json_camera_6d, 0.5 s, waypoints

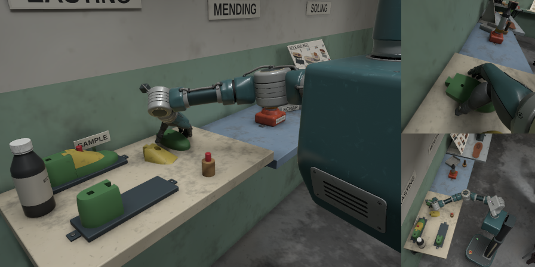R -108 7 1020, -29 71 65, 72 -29 63, 95, tips 15 -9 124, 21 102 125, 4 102 126, -13 103 122, -28 102 103. Base. Camera 413, -4 -93 -38
{"arm": {"position": [-0.108, 0.007, 1.020], "rotation": [-0.631, -0.648, 0.426, 0.721, -0.287, 0.631], "gripper": 0.095, "thumb": [0.015, -0.009, 0.124], "index": [0.021, 0.102, 0.125], "middle": [0.004, 0.102, 0.126], "ring": [-0.013, 0.103, 0.122], "little": [-0.028, 0.102, 0.103]}, "base": [0.000, 0.000, 0.000]}

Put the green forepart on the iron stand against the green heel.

{"arm": {"position": [-0.108, 0.007, 1.020], "rotation": [-0.632, -0.648, 0.426, 0.720, -0.288, 0.631], "gripper": 0.068, "thumb": [0.015, 0.008, 0.124], "index": [0.021, 0.088, 0.126], "middle": [0.004, 0.089, 0.126], "ring": [-0.013, 0.089, 0.122], "little": [-0.028, 0.095, 0.106]}, "base": [0.000, 0.000, 0.000]}
